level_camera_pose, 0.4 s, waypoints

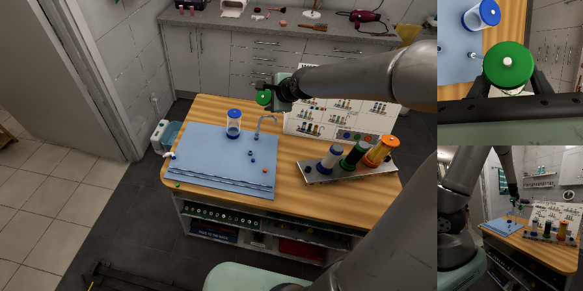R 171 460 593, -18 73 66, 2 -67 74, 56. Base. Camera 713, 0 77 64, 100 0 0
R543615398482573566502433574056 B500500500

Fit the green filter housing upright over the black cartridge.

R576613386477572565545448573044
